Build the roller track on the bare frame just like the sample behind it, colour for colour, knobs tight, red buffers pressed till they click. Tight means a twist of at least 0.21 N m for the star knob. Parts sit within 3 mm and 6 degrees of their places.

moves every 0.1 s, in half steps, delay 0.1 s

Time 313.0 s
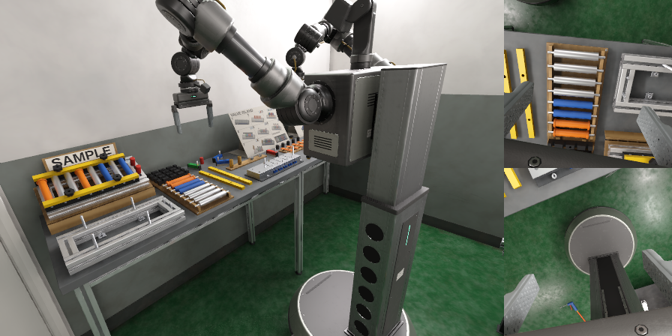C522 R545551522500600500580500560110e589468566 L449550473500600500420500440110e469466415

hold
R500494500 L500494500
R500482500e500482500 L500482500e500482500
R500466500e500464500 L500464500e500464500
R502450501e500452500 L502450501e500452500
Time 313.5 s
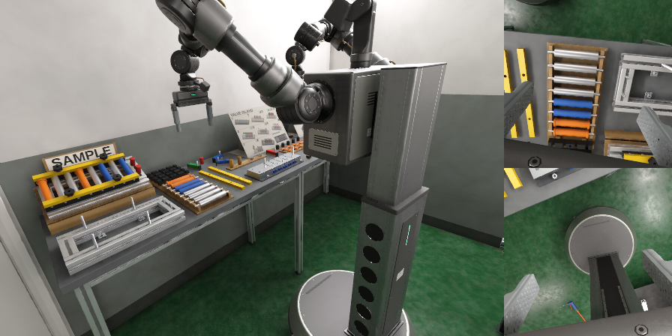C522 R545548522500600500580500560110e589467565 L448548473500600500420500440110e469465415

R503442499e504448498 L503442499e504448501
R501444498e504450498 L502444501e504450501
R500452500e501454498 L500452500e503454499
R500460500e500458500 L500460500e498458499
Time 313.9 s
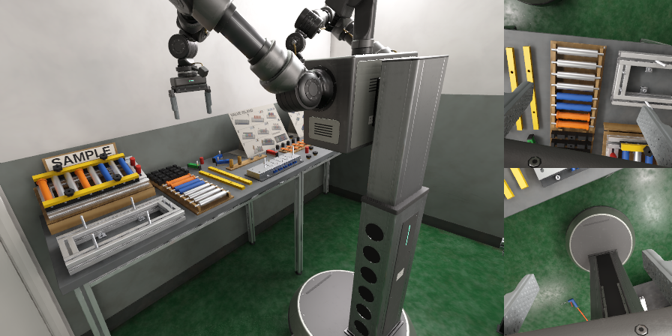C522 R545537522500600500580500560110e590456565 L449537473500600500420500440110e470454415

R499460502e499458502 L500460500e498458499
R500464500e496460502 L500464500e496460499
R502474501e495468504 L500474500e493468500
hold
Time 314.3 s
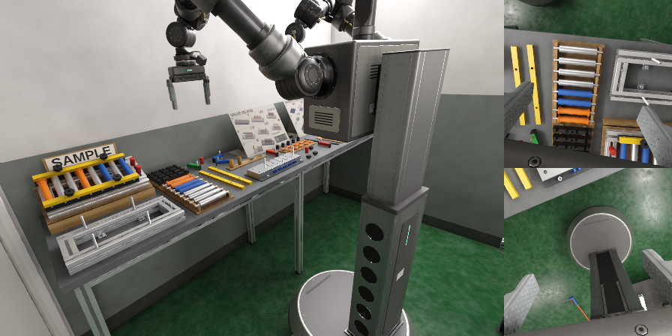C522 R545529522500600500580500560110e589448565 L449529473500600500420500440110e470446415

R500500500
hold
hold
hold
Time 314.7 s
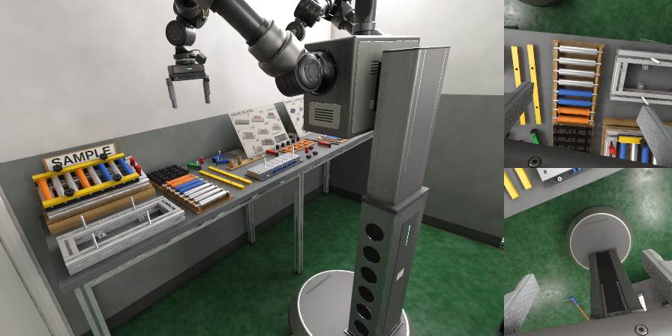C522 R545529522500600500580500560110e589446566 L448529473500600500420500440110e469444415

hold
L501498498
L496500495
L492502487503498499500
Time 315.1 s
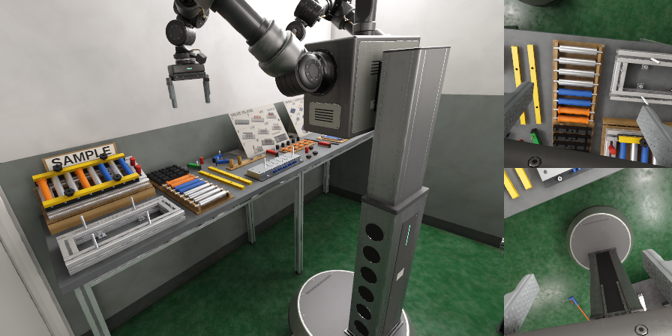C522 R545529522500600500580500560110e589446566 L449528473500600500420500440110e469444415

L486502478504498501500
L483504469506498502500e504510462
L480506462506498502500e506514456
L479510457507498500500e505520450
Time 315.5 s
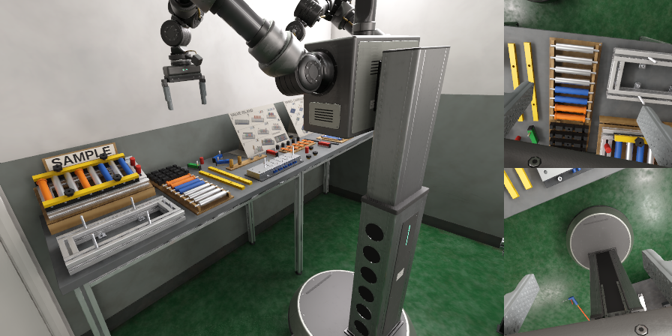C522 R545529522500600500580500560110e589446566 L445529468499600503420501439110e469446410

L477514453508498498500e502530443
L476520447510498500500e504536437
L479530445511498498500e503544435
L484538445511500498500
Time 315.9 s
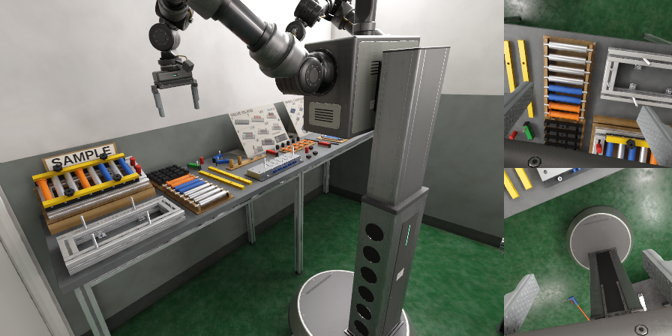C522 R545529522500600500580500560110e589446566 L441533458500600510421506439110e470452398

L486546449512504496500
L492556456512506496500
L495564465512510493500
L502572475512512493500e489580456
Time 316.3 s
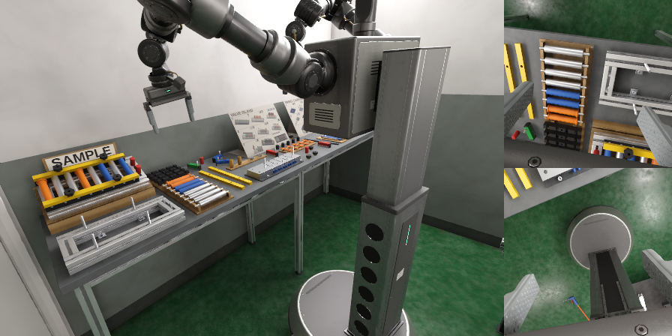C522 R545529522500600500580500560110e589446566 L439543449504598519420514442110e470464385

L509580487512518493500e484592460
L516584501512522493500e477598473
L520584513512526493500e475594488
L524584529512530493500e471590500
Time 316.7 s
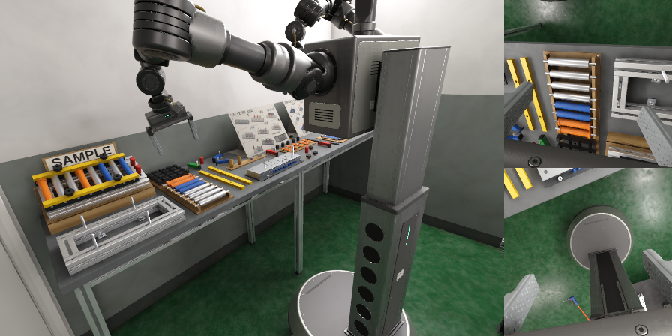C522 R545529522500600500580500560110e589446566 L440559447512596527414523455110e467482377

L529580539512534496500e469590513
L533576551510540500500e463586526
L534566560509542501500e460576541
L535560562508546503500
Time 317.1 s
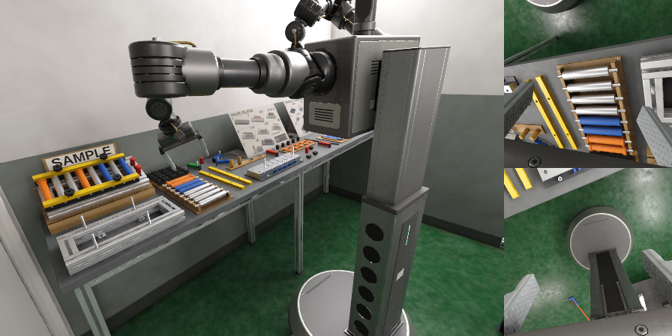C522 R545529522500600500580500560110e589446566 L446575455521593530406527480110e460500379

L531552565507548504500
Re500498500 L529544563504550508500e459542567
L525534563502550511500e461526572
L519524561502552516500e463512576
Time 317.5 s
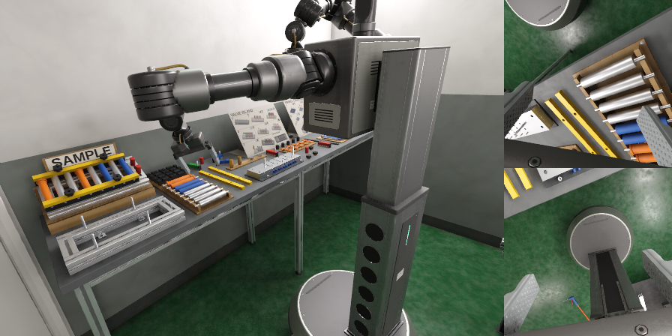C522 R545529522500600500580500560110e589446566 L452585467527593526404525511110e452512390

L515520556500552517500e464502577
L508512544498548518500e471490572
L500504539497546519500e477482569
L495500533495542518500e478476567
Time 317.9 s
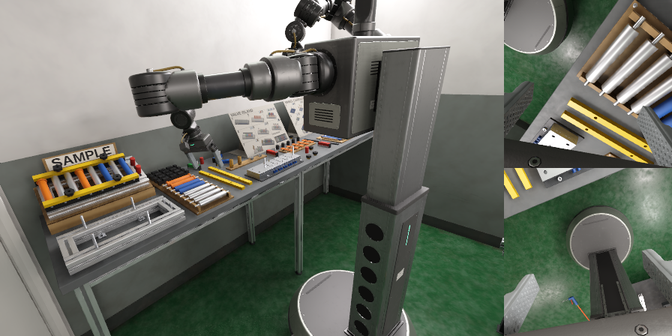C522 R545529522500600500580500560110e589446565 L454589478523596516412514545110e445512406

L489496527495538518500e484474559
L485492522494536520500e487468554
L483488518494532520500e490464547
L482486512493528517500e494464542
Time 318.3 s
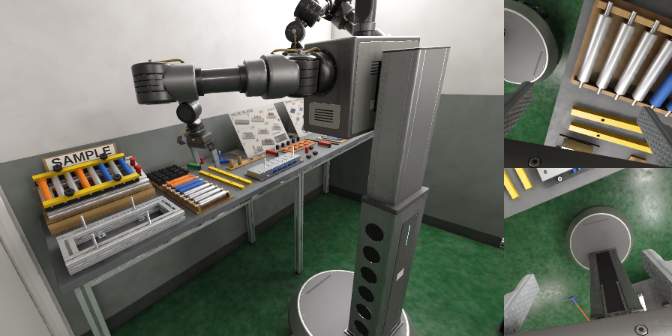C522 R545529522500600500580500560110e589446565 L452588483514599507426505567110e442507418

L482486509494524515500e496470534
L481488506493520514500e497470532
L482490505494516513500e499472526
L486490503496512509500
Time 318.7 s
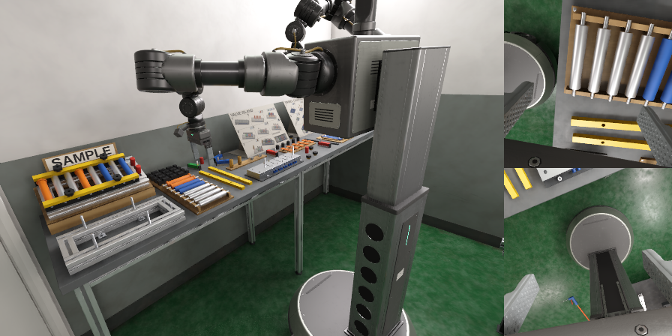C522 R545529522500600500580500560110e589446566 L448585485504600502437501578110e441500426

L492492502498508506500
hold
L500498500499502502500
hold
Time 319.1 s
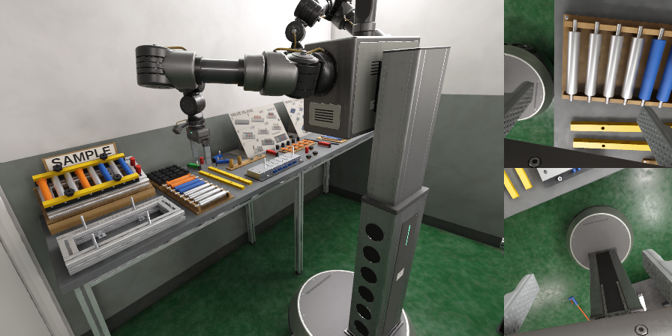C522 R545529522500600500580500560110e589446565 L446584485500600500441500581110e441498428

L500500500
hold
hold
B500500503
B500500510
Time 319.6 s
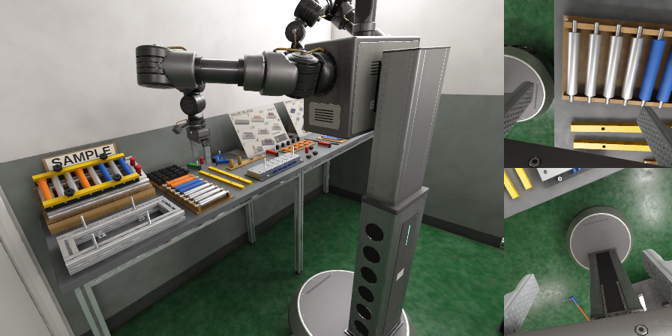C522 R545529522500600500580500560110e589446565 L446584485500600500441500581110e441498428

B500500519
B500500528
L499500497 B500500536
B500500545
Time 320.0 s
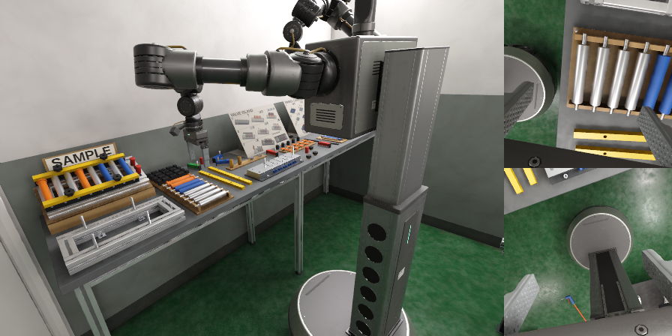C522 R542529519500600500577500564110e584446565 L445584476500600500437500577110e443498421

R499500497 L501500496 B500500552
B500500559
B500500565
B500500570
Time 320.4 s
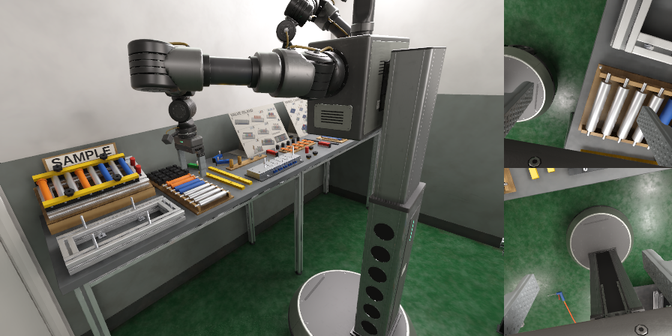C522 R533529509500600500566500575110e569446562 L445584452500600500426500567110e450498399

B500500575
B500500579
L501498498 B500500583
B500500586
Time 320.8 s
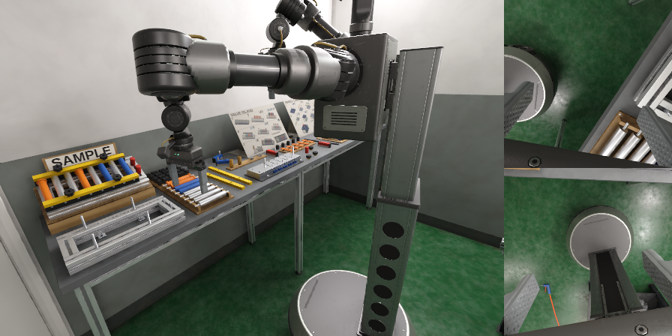C522 R525529494500600500548500588110e549446554 L451584419500600500413500549110e467498369

B500500587
B500500586
B500500586
B500500586
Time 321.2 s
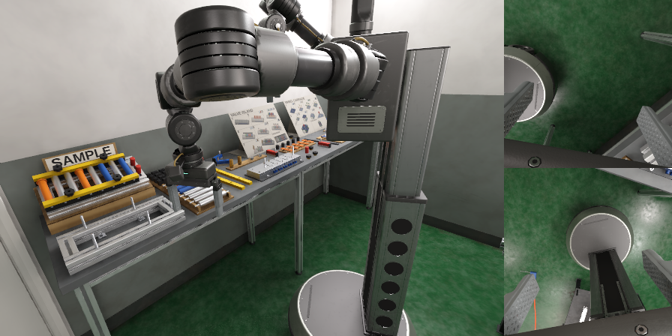C522 R519529475500600500525500597110e528446539 L466584384500600500403500526110e494498340

B500500584
B500500581
B500500578
B500500572
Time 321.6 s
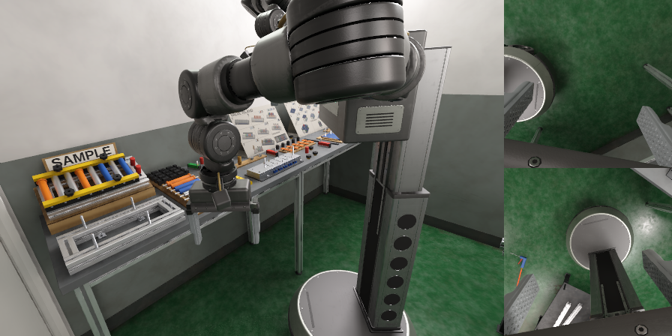C522 R518529456500600500501500600110e512446520 L488584355500600500400500502110e527498318

B500500568
B500500560
L499500502 B500500554
B500500547
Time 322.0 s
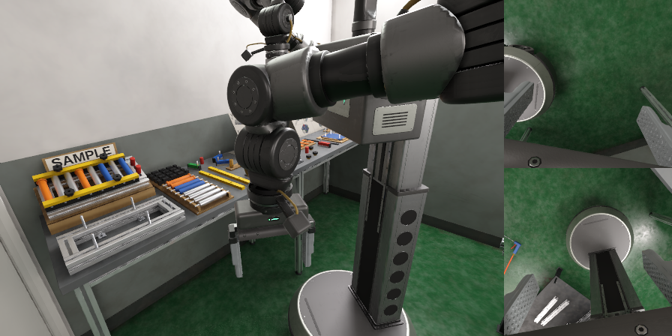C522 R521529441500600500482500598110e502446502 L511584337500600500401500483110e556498307

L498500503 B500500539
B500500531
B500500523
B500500514
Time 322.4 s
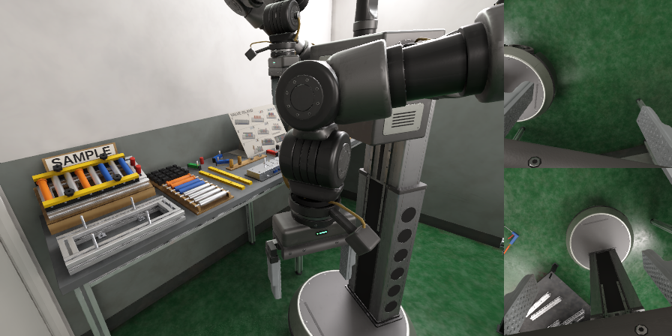C522 R524529433500600500472500596110e498446491 L524584328500600500404500473110e575498304

R498500503 L498498503 B501500506
B510500501
L497500501 B524500499
B540500499
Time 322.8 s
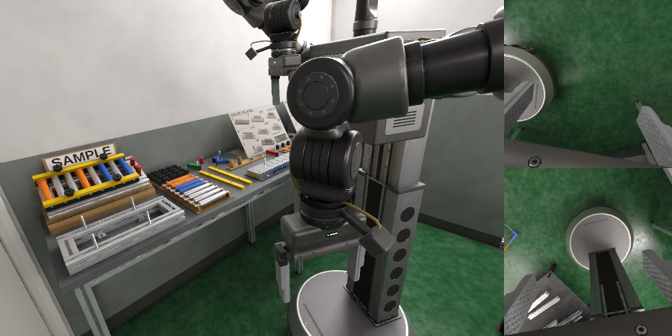C522 R523529432499600500470500595110e496446488 L525583327500600500404499471110e577498303

B551500500
B558500500
L496502499 B559500500
R503498502 B553500500
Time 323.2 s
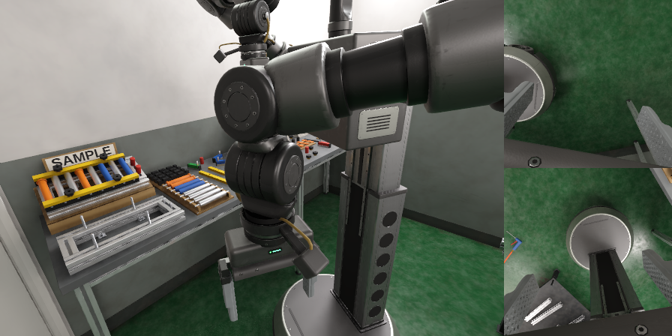C522 R501529425500600500470500595110e478446482 L503584320500600500404500471110e559498297

B541500501
B527500500
B512500500
B502500497
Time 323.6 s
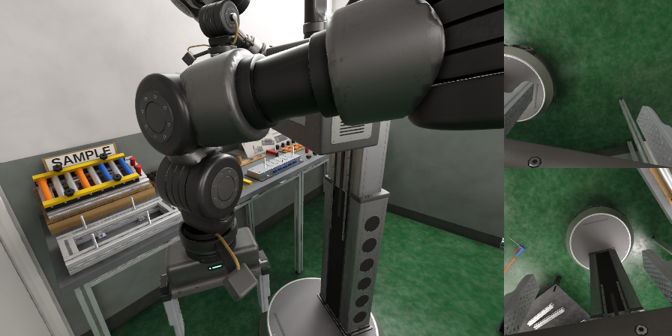C522 R486529420501600500470500595110e460446477 L488584315501600500404501471110e542498292

B499500491
B499500484
B500500477
L493502500 B500500471
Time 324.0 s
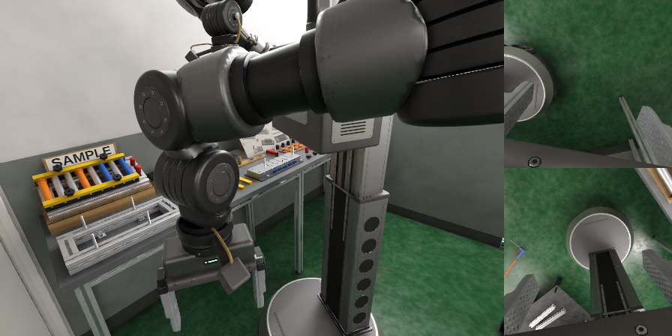C522 R487529423500600500473500596110e461446479 L486584318500600500403500474110e538498292

B500500465
B500500460
L502498504 B500500454
B500500449
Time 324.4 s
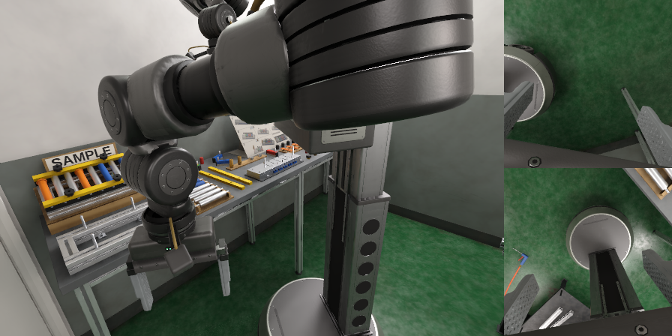C522 R484529431500600500483500599110e464446488 L472584326500600500401500484110e523498295

R498500503 B500500443
B500500439
B500500433
L501498503 B500500430
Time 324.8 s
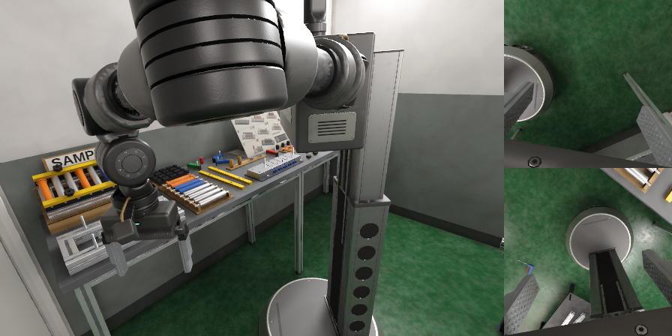C522 R481529444500600500499500600110e471446503 L452584343500600500400500501110e498498303

B500500426
B500500422
B500500419
B500500418
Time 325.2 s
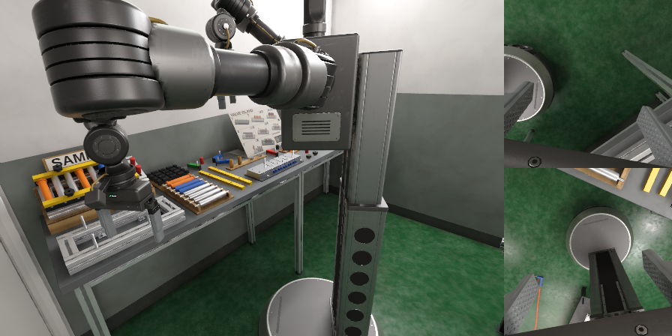C522 R482529461500600500521500598110e484446521 L431584369500600500403500522110e468498320

B500500414
B500500412
B500500410
B500500411
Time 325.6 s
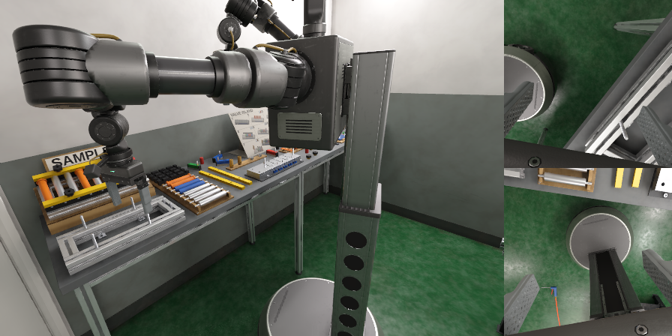C522 R487529480500600500544500590110e503446537 L415584403500600500411500546110e439498346

B500500410
B500500410
B500500411
B500500411
